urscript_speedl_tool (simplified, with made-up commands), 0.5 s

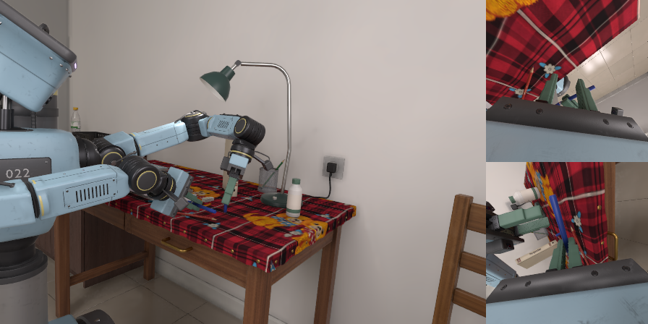R -109 248 820, 52 49 70, -34 87 -36, 7. L -29 236 843, -24 92 -29, 2 -30 -95, 36. Camera 319, 1 15 99, 100 -7 0

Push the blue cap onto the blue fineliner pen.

right: speedl(in_tool([0.000, 0.000, 0.000, 0.00, 0.00, 0.00]), a=5)
right: rq_move(255)
left: speedl(in_tool([0.004, -0.049, -0.007, 0.18, 0.36, -0.60]), a=5)
left: rq_move(171)
